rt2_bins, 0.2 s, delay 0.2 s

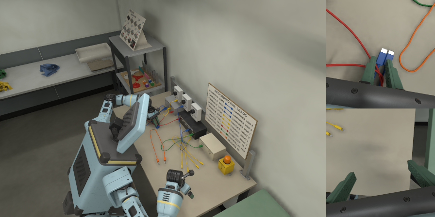R 384 -372 149, 33 9 -94, 26 -97 0, 110. L 534 327 23, 14 -49 -86, -96 -27 0, 20. Base. Camera 11 -962 1310, 32 71 -63, 89 -44 -4

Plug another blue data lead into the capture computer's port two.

0 128 128 128 128 128 128 0 128 128 128 128 128 128 255 128 128 128
